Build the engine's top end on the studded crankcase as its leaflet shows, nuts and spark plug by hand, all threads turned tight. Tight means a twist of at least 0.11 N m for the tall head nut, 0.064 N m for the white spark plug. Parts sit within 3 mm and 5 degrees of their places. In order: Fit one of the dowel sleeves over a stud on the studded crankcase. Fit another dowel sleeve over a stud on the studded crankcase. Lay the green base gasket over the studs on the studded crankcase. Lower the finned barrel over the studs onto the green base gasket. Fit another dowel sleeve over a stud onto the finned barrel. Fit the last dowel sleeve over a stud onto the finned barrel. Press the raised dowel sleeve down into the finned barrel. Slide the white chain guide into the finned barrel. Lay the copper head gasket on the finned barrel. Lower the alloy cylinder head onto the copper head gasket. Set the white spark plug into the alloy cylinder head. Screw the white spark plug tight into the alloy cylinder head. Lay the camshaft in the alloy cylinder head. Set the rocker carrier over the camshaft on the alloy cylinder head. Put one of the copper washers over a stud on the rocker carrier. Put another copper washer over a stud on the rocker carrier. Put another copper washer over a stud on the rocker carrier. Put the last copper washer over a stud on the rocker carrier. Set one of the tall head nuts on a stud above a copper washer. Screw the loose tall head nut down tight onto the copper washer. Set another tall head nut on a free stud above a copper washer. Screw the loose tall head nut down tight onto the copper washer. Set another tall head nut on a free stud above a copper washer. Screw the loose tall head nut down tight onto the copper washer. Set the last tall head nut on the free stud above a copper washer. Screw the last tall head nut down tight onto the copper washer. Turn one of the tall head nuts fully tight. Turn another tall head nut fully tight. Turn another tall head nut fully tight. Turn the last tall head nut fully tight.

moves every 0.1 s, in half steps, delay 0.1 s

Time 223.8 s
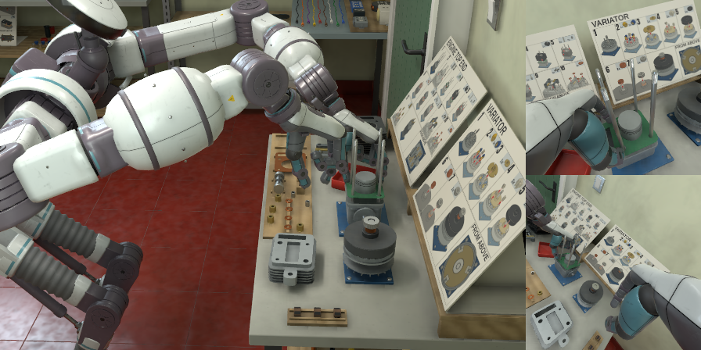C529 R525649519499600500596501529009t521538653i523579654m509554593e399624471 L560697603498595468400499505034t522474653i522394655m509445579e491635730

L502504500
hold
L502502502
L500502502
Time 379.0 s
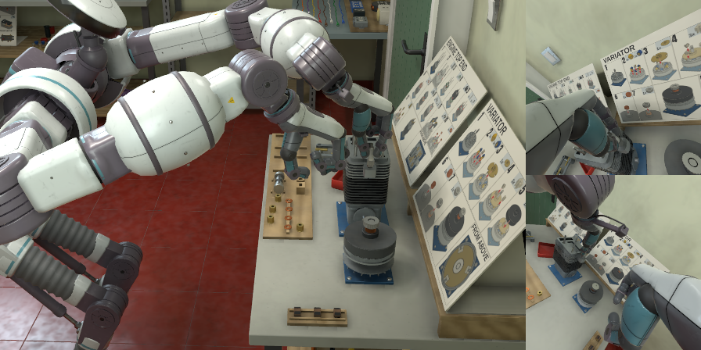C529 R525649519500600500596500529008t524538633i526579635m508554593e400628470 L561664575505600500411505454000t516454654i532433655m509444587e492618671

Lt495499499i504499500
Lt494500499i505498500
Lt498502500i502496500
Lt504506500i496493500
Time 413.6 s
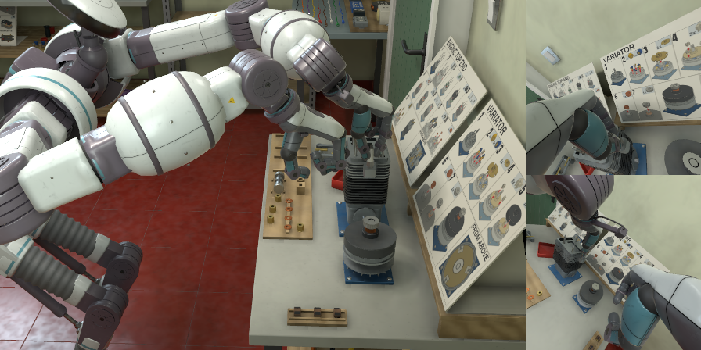C529 R525649519500600500596500529008t524538633i526579635m508554593e400628470 L561665575505600500411505454000t522456653i525430655m509444587e493619671

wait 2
Lt500492498i501508498
Lt499495498i501504498
Lt497501499i501499499
Lt496504500i502496500
Lt497504500i501496500
Lt500503500i500497500
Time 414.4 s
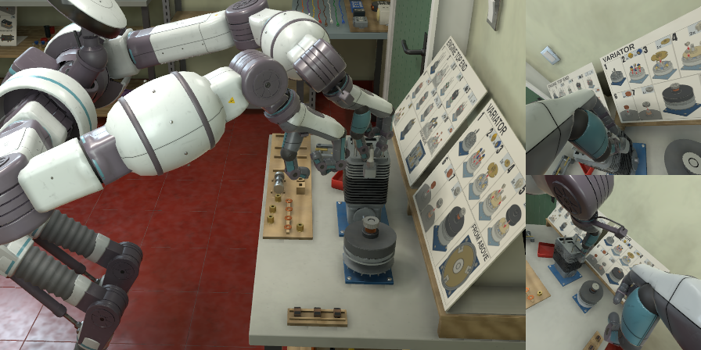C529 R525649519500600500596500529008t524538633i526579635m508554593e400628470 L561665575505600500411505454002t520458653i527428654m509444587e493619671

Li498499500
Lt502501500
Lt500499500i501500500
Lt501500500i500499500m500501503
Lt501500500i497498500m500501505
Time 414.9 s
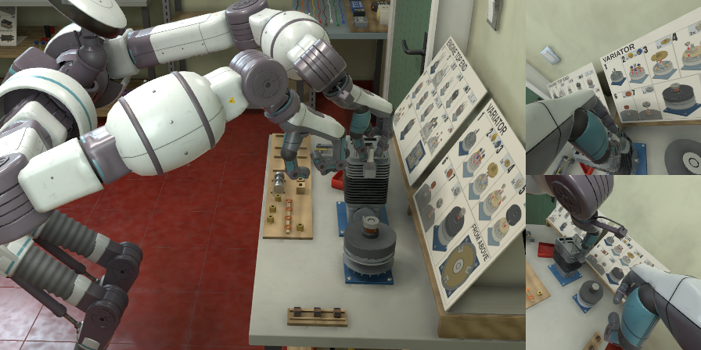C529 R525649519500600500596500529008t524538633i526579635m508554593e400628470 L561665575505600500411505454006t520460653i527425655m509445588e493619671

Li497498500m500501505
L500500500502482500500t501502500i498497500
L500500498504456499500
L499502494505440497500e477500409
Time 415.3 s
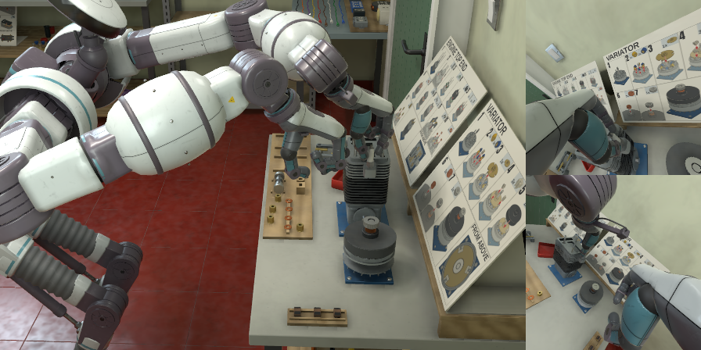C529 R525649519500600500596500529008t524538633i526579635m508554593e400628470 L561665576505600501416505446008t521462653i524422655m509446593e492619669

L498502492507436496500
L497500495508452498500
L498500498506476499500
hold
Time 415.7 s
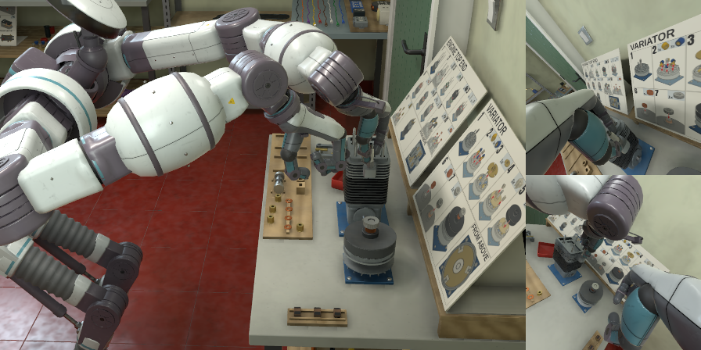C529 R525649518500600500596500529008t524538633i526579635m508554593e400628470 L561665575505600507442509419009t521462653i523421655m509445593e488620651

hold
hold
hold
hold
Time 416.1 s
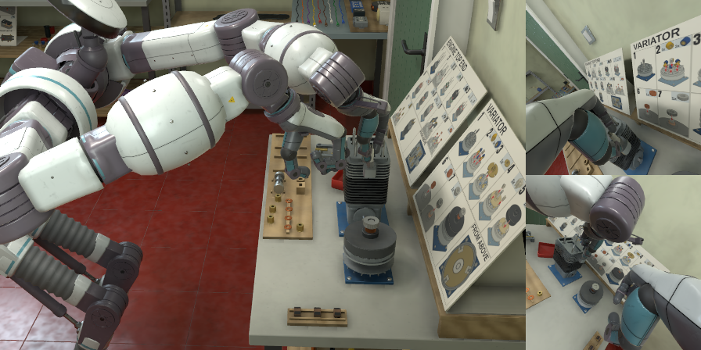C529 R525649519500600500596500529008t524538633i526579635m508554593e400628470 L561665575506600508443510418009t521462653i523421655m509445593e487621649

L500502500
L500502500
hold
hold
hold
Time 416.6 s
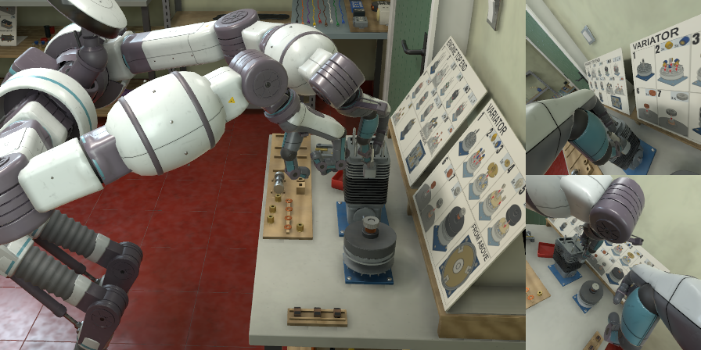C529 R525649519500600500596500529008t524538633i526579635m508554593e400628470 L561666575506600508443510418009t521462653i523421655m509445593e487621649

Lt500497500i500503500
Lt500495500i500504500
Li500504500
Lt500496500i500504500
Lt500497500i500504500
Lt500497500i501505500
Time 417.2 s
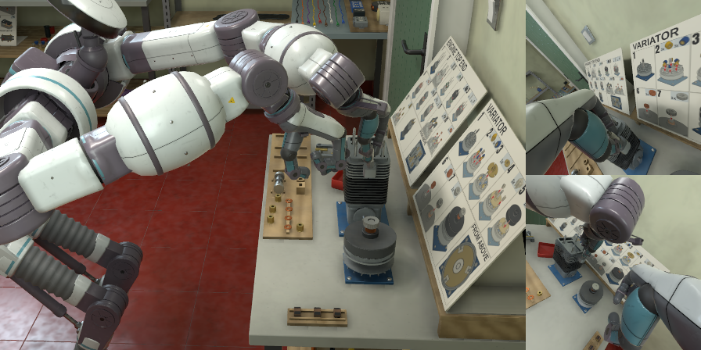C529 R525649519500600500596500529008t524538633i526579635m508554593e400628470 L561666575506600508443510418002t521458653i524426655m509446593e487621649

Lt500501500i500501500
Lt501493498i502508497m500500498
Lt502485495i503515494m500501496
Lt502480493i503520492
Lm500500496
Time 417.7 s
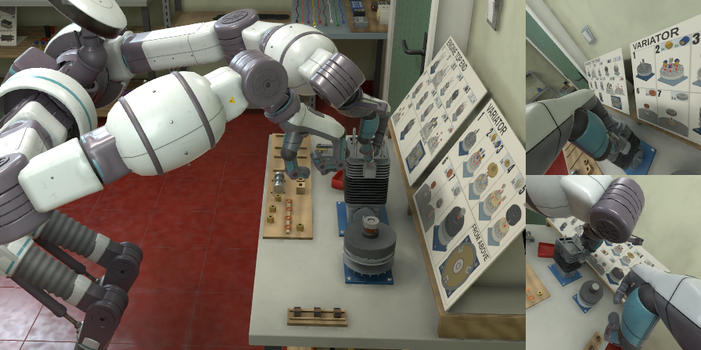C529 R525649519500600500596500529008t524538633i526579635m508554593e400628470 L561666575506600508443510418000t522456653i525429654m509446591e487621649

Lt502481493m500500496
Lt502480493i503520492m500500496
Li504520492m500500496
Li504521492m500500496
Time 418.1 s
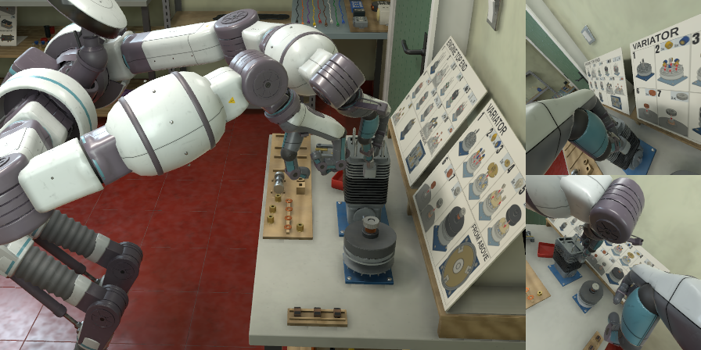C529 R525649519500600500596500529008t524538633i526579635m508554593e400628470 L561666575506600508443510418000t521455652i524429654m509446585e487621649

Lt503479493m500500496
L500498500m500500496
L500498502m500499497
hold
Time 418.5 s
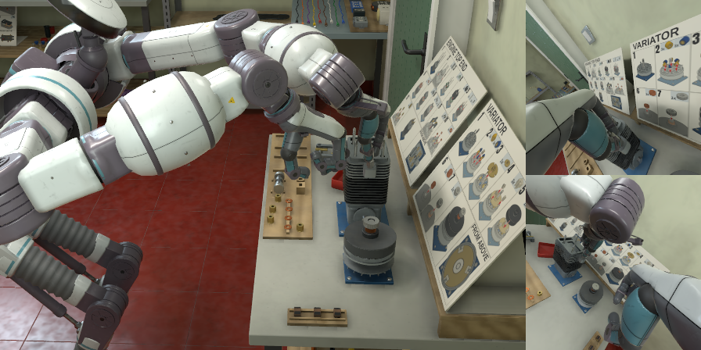C529 R525649519500600500596500529008t524538633i526579635m508554593e400628470 L561666575506600508444510418000t522454653i526429655m509446581e487621649

hold
L500498502500516500500
L500498502500532500500
L498498502500536500500
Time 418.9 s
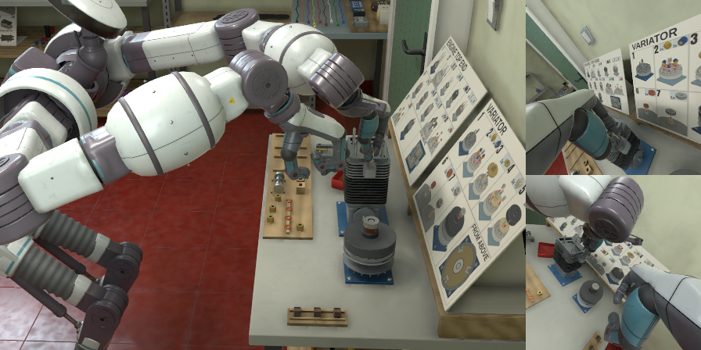C529 R525649519500600501596500529008t524538633i526579635m508554593e400628470 L561666575506600508440510421000t522454653i526429655m509445579e488620651

L500498502500536500500e511486555
L500498502498538500500
L500498502498538500500
L500498502500538500500
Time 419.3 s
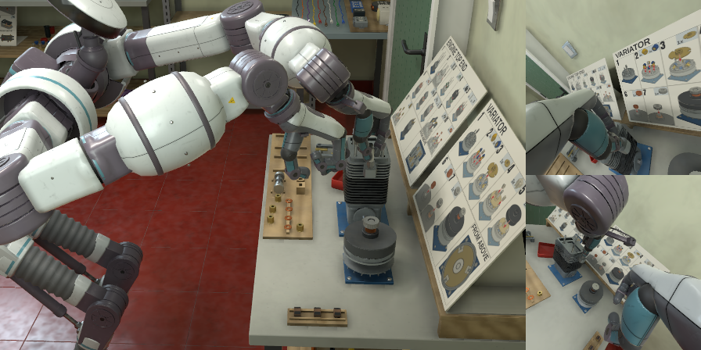C529 R525649519500600501596500529008t524538633i526579635m508554593e400628470 L561665575508600505419510443000t524455653i526429655m509445579e491618665

L500500502500536500500
L500500502498536500500e508496551
L502500502498538502500
L502500502498538500500
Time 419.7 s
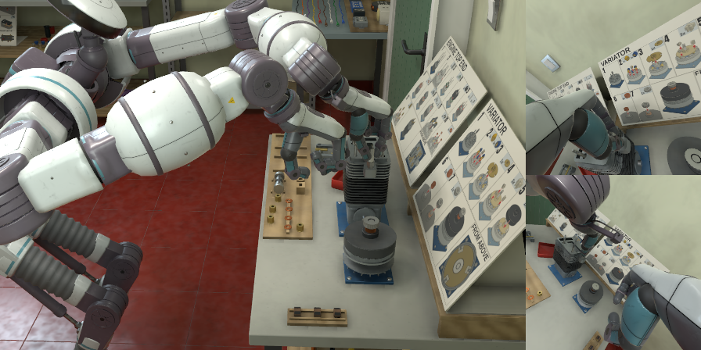C529 R525649519500600501596500529008t524538633i526579635m508554593e400628470 L561665575509599504408510463000t525455653i525429655m509445579e493618673

L502500502498538500500t498479492m500499499
L502500502500538500500e505502546
L502500502500538500500
L503500504498536500500
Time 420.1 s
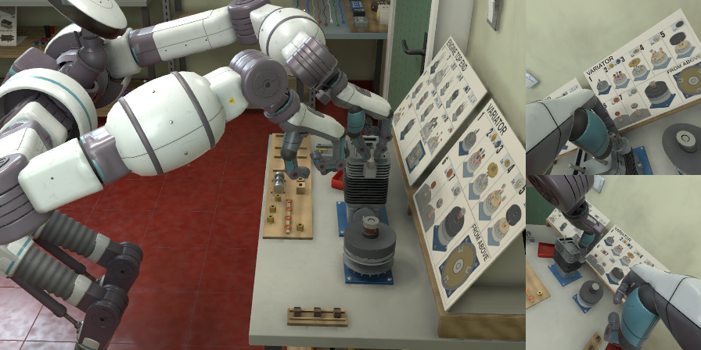C529 R525649519500600500596500529008t524538633i526579635m508554593e400628470 L561665575510600501401510490000t526455653i525430654m509444578e494618683

L503500504498534500500t496479492
L503500504498528500500
L503500504498518500500
L503500504500514500500
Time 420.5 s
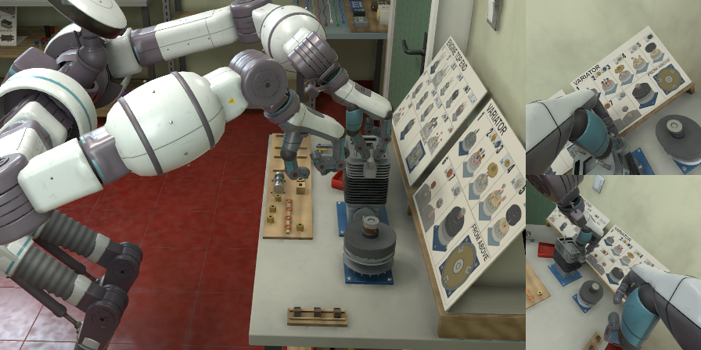C529 R525649519500600501596500529008t524538633i526579635m508554593e400628470 L561665575510600499401510514000t526455653i526431654m509444578e495621691

L503500504500514502500
L503500505500512502500e499502516
L504500507498514500500
L504500507500522500500
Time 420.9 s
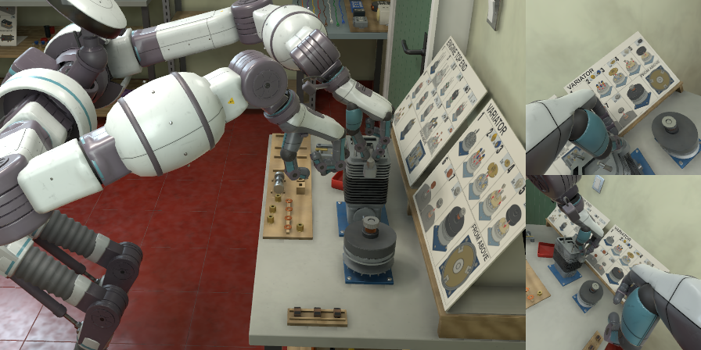C529 R525649518500600501596500529008t524538633i526579635m508554593e400628470 L561665575509600498403509524000t525454653i526432654m509444578e495622693

L506500507500530500500
L505500505500526500500
L506500507498518500500e500502518
L506500507498512500500t495480491i502518492e499502516
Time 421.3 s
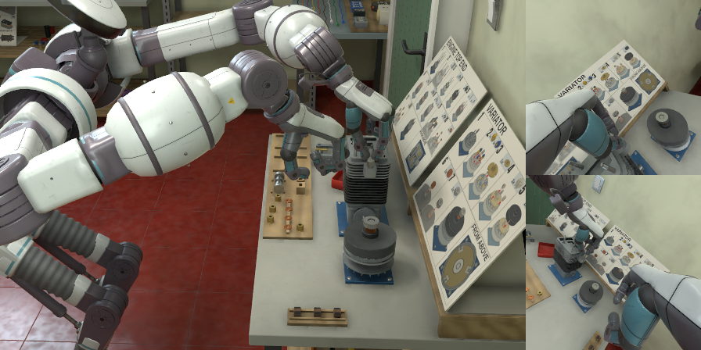C529 R525649519500600501596500529008t524538633i526579635m508554593e400628470 L561665575509600496409510540000t526454653i526432654m509444578e496625697

L506500507500512500500
L506500507500512500500
L508498509500510500500
L508498509500506500500
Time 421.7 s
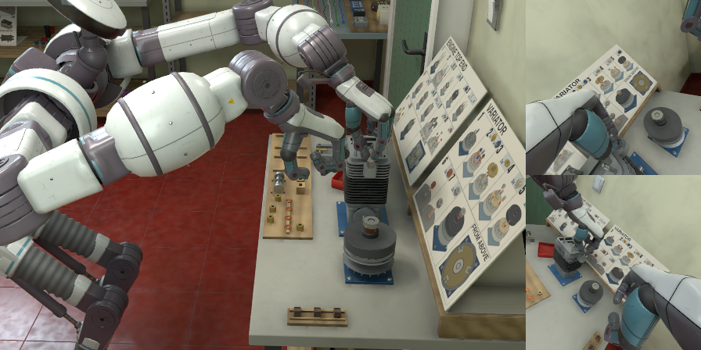C529 R525649518500600501596500529008t524538633i526579635m508554593e400628470 L560665574509600495413510549000t525453652i525432654m509444578e496625700

Lt494481493
hold
hold
L500500502500500500500
hold
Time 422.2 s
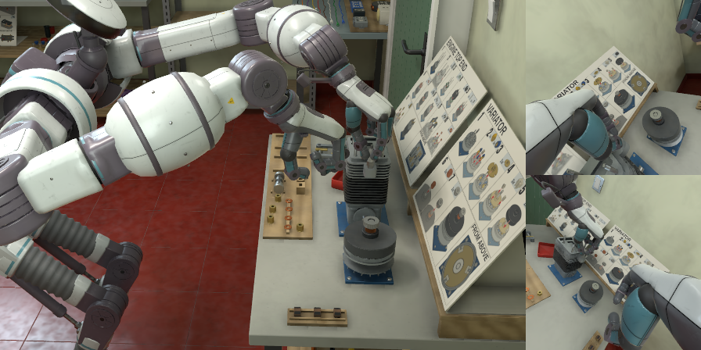C529 R525649518500600501596500529008t524538633i526579635m508554593e400628470 L560665574508600495415510552000t525454652i525433653m509444578e496626700

hold
Lt502481493i503514494
hold
hold
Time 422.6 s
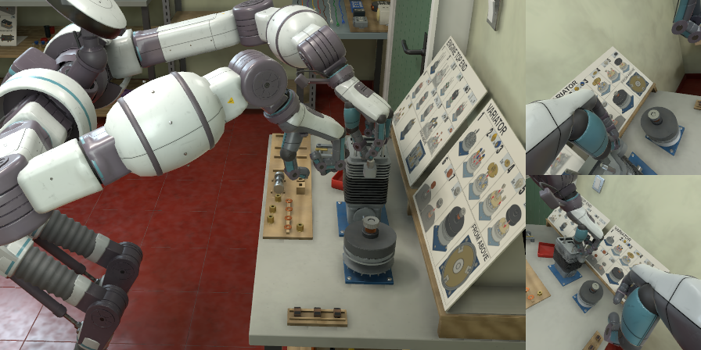C529 R525649518500600501596500529008t524538633i526579635m508554593e400628470 L559666574508600495415510552000t521452652i526439651m509444578e496626700

Lt501484494i500508496m500500501
Lt499495498i499498500m500501506
Lt499508500i499485503m500502512
L509500506t499512501i498481504m500500510
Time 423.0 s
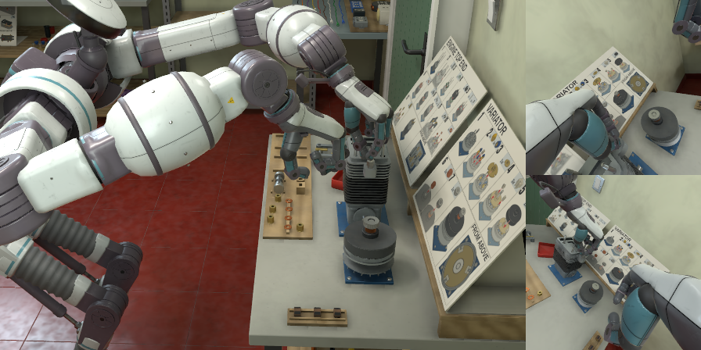C529 R525649519500600501596500529008t524538633i526579635m508554593e400628470 L559665574508600495415510552000t522453652i527438651m509445582e496626700

Lt498512501i497481504m500500508
Li497492501
Lt500502500i499499500
Lt500499500i499502500
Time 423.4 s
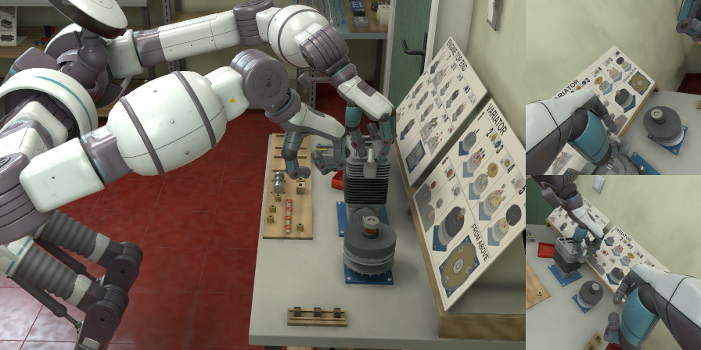C529 R525649519500600500596500529008t524538633i526579635m508554593e400628471 L561666575508600495415510551012t521464653i524418655m509445592e496626700

hold
hold
Lt500499500
L500484502
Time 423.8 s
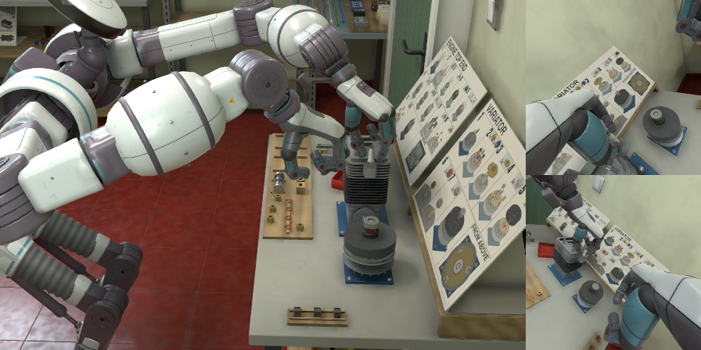C529 R525649519500600500596500529008t524538633i526579635m508554593e400628470 L561665575508600495415510552011t521464653i523420655m509446592e496626700

L503456505
L503434505
L501430504e492464491
L500446500e492466491
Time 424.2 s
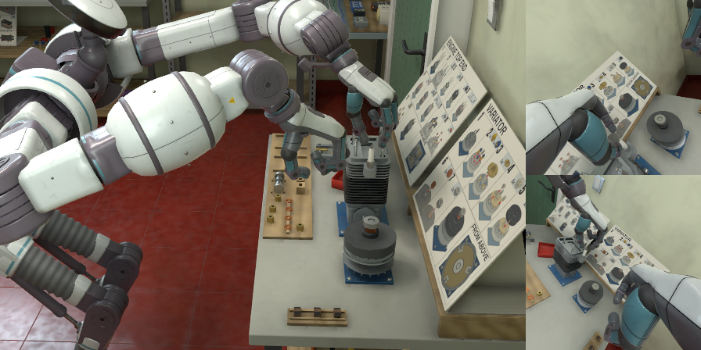C529 R525649519500600500596500529008t524538633i526579635m508554593e400628470 L561656576508600495415510551010t521463653i523420655m509446592e495623700

L500474498
L502496500
hold
hold
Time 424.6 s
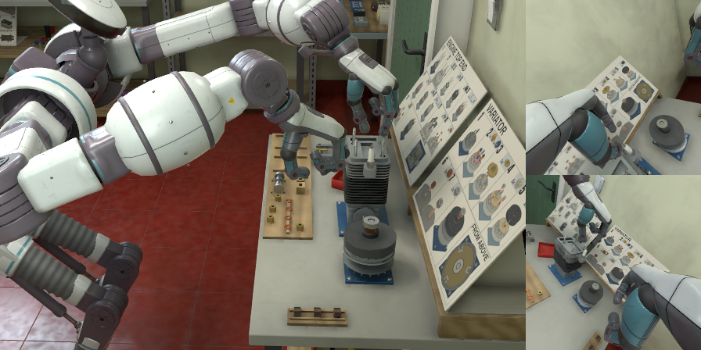C529 R525649519500600500596500529008t524538633i526579635m508554593e400628470 L562650575508600495415510552010t521463653i523420655m509446592e494619699

hold
L498502498500484500500
L498504498500468500500
L498504498500462500500
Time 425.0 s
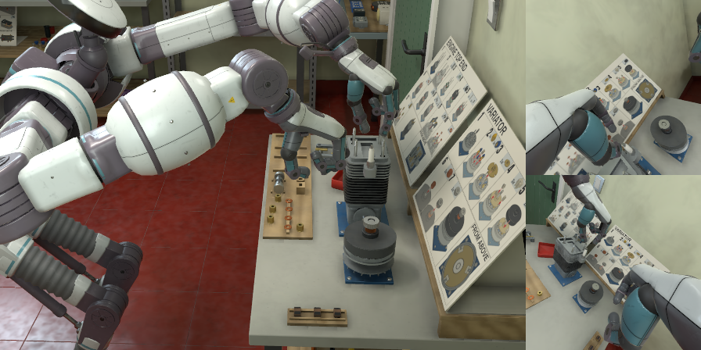C529 R525649519500600500596500529008t524538633i526579635m508554593e400628470 L561651576508600495411510545010t521463653i523420655m509446592e494618698

L500504498500462500500
L500506498500464500500e493476467
L500506498502464498500
L498504498502462498500
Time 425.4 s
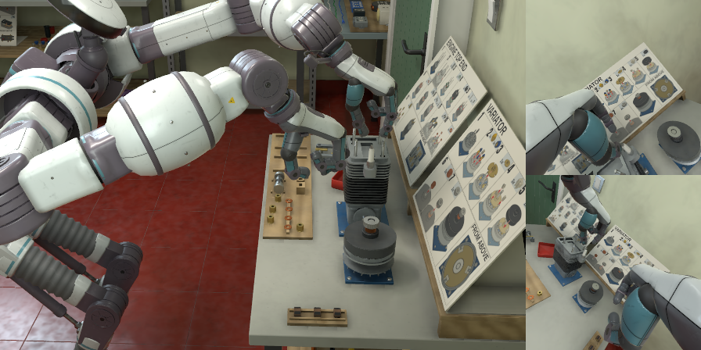C529 R525649519500600500596500529008t524538633i526579635m508554593e400628470 L561652576509600498402510515010t521463653i523420655m509446592e493613690

L497504496502462500500
L498504498502462500500
L498506498500462500500
L498506498500464500500
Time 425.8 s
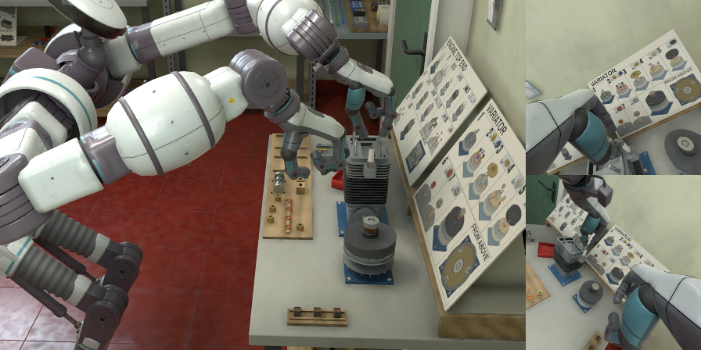C529 R525649519500600500596500529008t524538633i526579635m508554593e400628470 L561653575510600500401510490010t521463653i523420655m509446592e492612684

L500506500502464500500e492492451
L500506498502462500500
L497504496502462500500
L497506496502464500500
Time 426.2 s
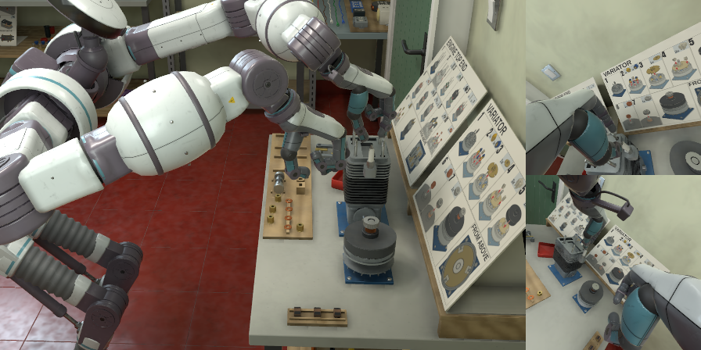C529 R525649519500600500596500529008t524538633i526579635m508554593e400628470 L561654575509600502408509463010t521463653i523420655m509446592e490611674

L500506498502464500500e489500445
L500506498502462500500
L500504498502462500500
L498508498500464500500
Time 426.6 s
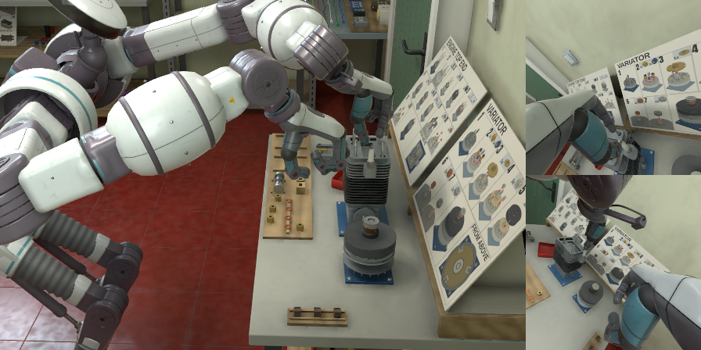C529 R525649519500600500596500529008t524538633i526579635m508554593e400628470 L561655575508600505421509439010t521463653i523420655m509446592e488611663

L498508498500466500500
L500504498502478500500
hold
hold
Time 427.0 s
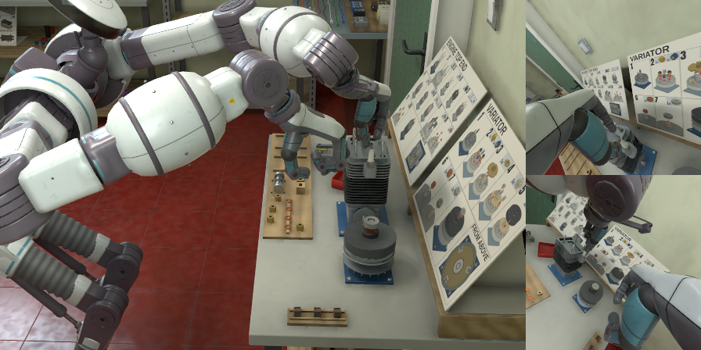C529 R525649519500600500596500529008t524538633i526579635m508554593e400628470 L560656575507600507435509425010t521463653i523420655m509446592e486614653

hold
L500520502e503504505
L503542504e508512509
L503546504
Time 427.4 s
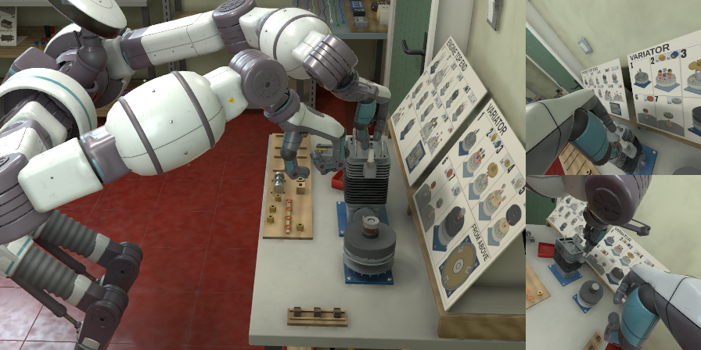C529 R525649519500600500596500529008t524538633i526579635m508554593e400628470 L560659575507599507435510425010t521463653i523420655m509446592e486614653

L503536504
L500520500
hold
hold
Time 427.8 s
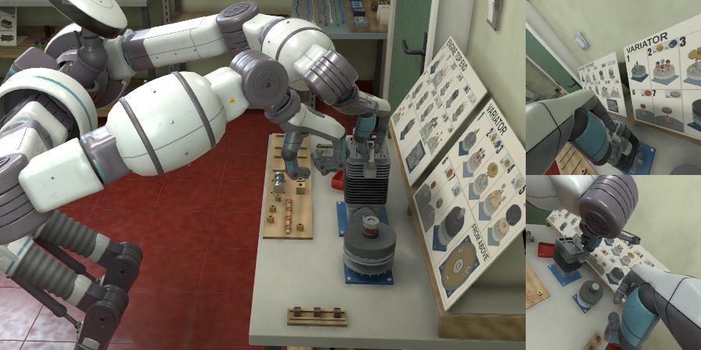C529 R525649519500600500596500529008t524538633i526579635m508554593e400628470 L561665576507600507435510425010t521463653i523420655m509446592e488618654

hold
Li500503500
Lt501497501i501506500
Li501506500
Lt500496500i501507499
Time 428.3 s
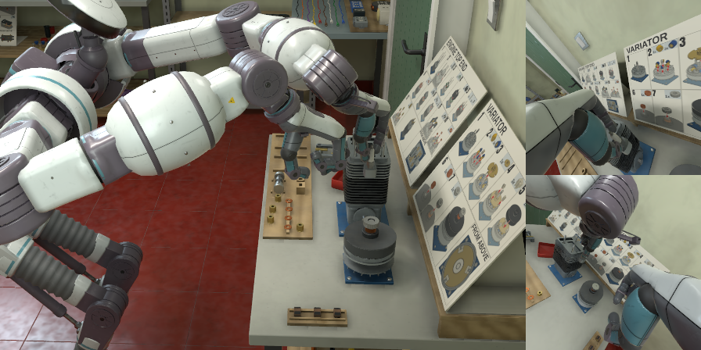C529 R525649519500600500596500529008t524538633i526579635m508554593e400628470 L561665576507600507435510425008t521463653i523423655m509446592e488618654

Lt500494500i501507500
hold
Lt500495500i500500499
Lt500492497i501510496m500500499
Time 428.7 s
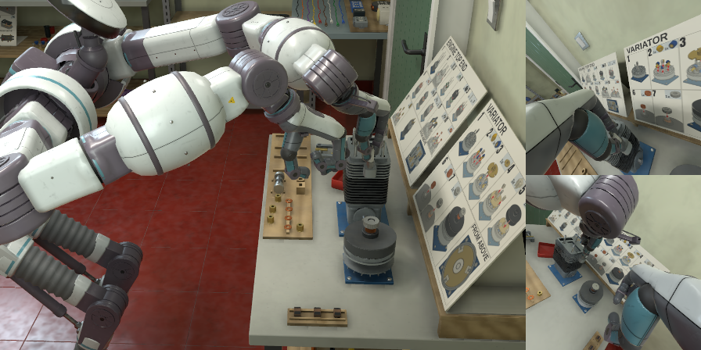C529 R525649519500600500596500529008t524538633i526579635m508554593e400628470 L561665576507600507435510425000t521458654i524429656m509446592e488618654

Lt502484494i503519493m500500496
Lt503478491i505526490
Lm500500496
Lt503478492m500500496
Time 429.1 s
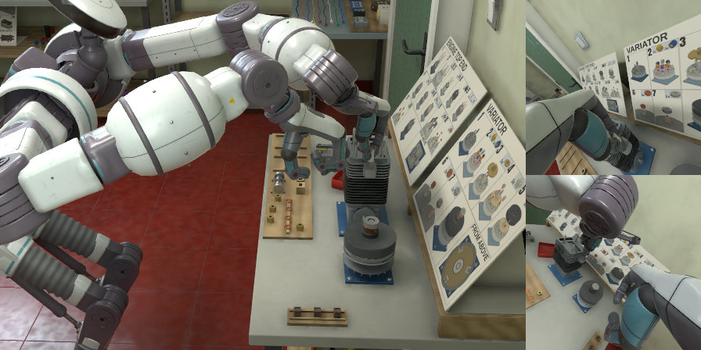C529 R525649519500600500596500529008t524538633i526579635m508554593e400628470 L561665576507600507435510425000t521456653i526430655m509445589e488618654

Lt502478492m500500496
Lm500500496
L502498500500502500500
Lt503478492i498523490m500500496
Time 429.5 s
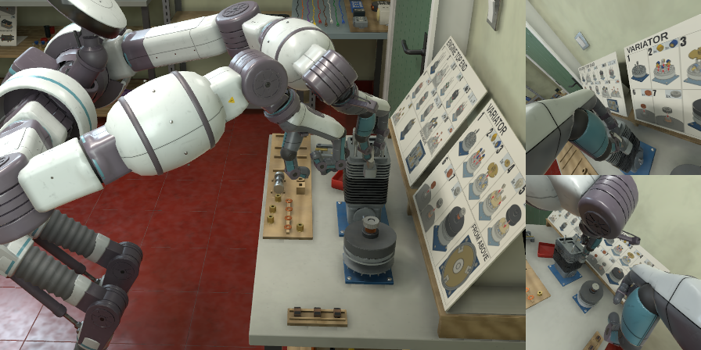C529 R525649519500600500596500529008t524538633i526579635m508554593e400628470 L561665576507600507435510425000t522456653i531432655m509445584e488618654

L500498500500502500500
L500498500500516500500t505477492m500500497
L498498502500530500500t506483495i499517494m500499497
L499498504500536500500t506490497i499510496
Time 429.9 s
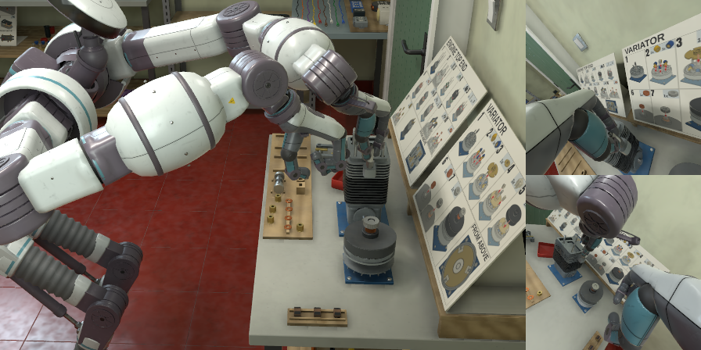C529 R525649518500600501596500529008t524538633i526579635m508554593e400628470 L561665575507599507431510428000t520456653i527431655m509445580e489617656

L501500504500538500500t506489497i501512496
L501500504500538500500t505485495i502513495e509488555
L499500504498534500500t505482494i502515494
L500500502498520500500t504480493i502518493
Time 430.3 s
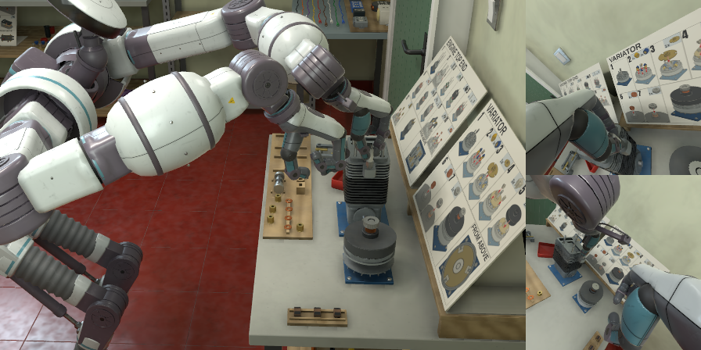C529 R525649519500600501596500529008t524538633i526579635m508554593e400628470 L561665575509599505412511453000t522457653i525431655m509444578e491615670

L500500502498508502500t504478493i504520492
Lt503476492i504523491
L500500502500500500500
L501500504500502500500
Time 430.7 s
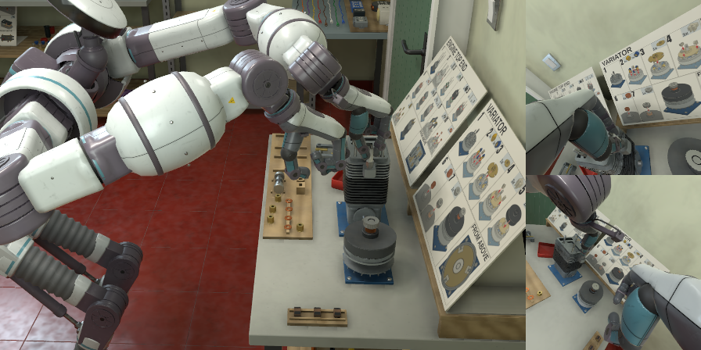C529 R525649519500600500596500529008t524538633i526579635m508554593e400628470 L561665575509600504409510459000t523456653i524431655m509444578e492615671

L501500504500514500500
L501500504500528500500
L501500504500536500500
L501500504500536500500e505498546
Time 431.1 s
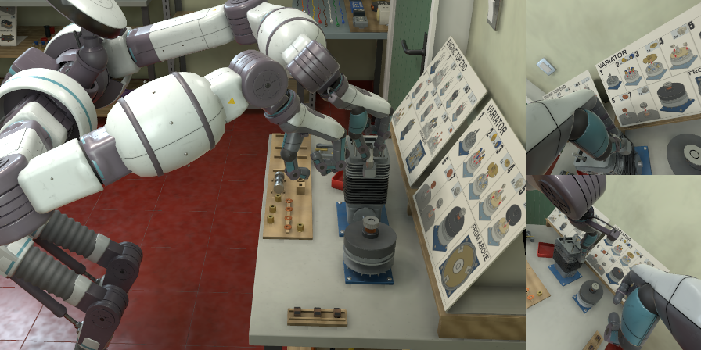C529 R525649519500600501596500529008t524538633i526579635m508554593e400628470 L561665575510599503406510469000t524456653i524431655m509444578e492615675

L501500504500526500500
L500500500500500500500
hold
Lt499477491i504524490
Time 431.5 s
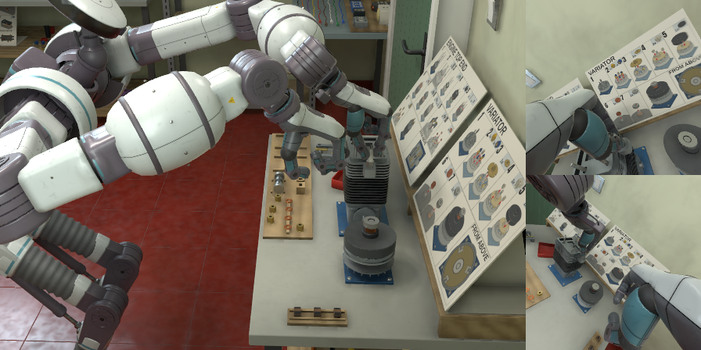C529 R525649519500600500596500529008t524538633i526579635m508554593e400628470 L561665576510599502402510483000t526456653i524431655m509444578e493615681

hold
hold
L500500500500502500500
L500500500500516500500
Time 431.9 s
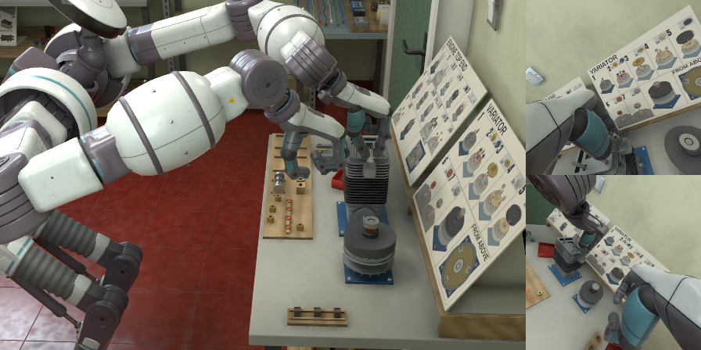C529 R525649519500600500596500529008t524538633i526579635m508554593e400628470 L561665576510599502402510482000t526456653i526431656m509444578e493615680

L502500500500528500500
L502500500500522500500t498478492
L500500500
hold
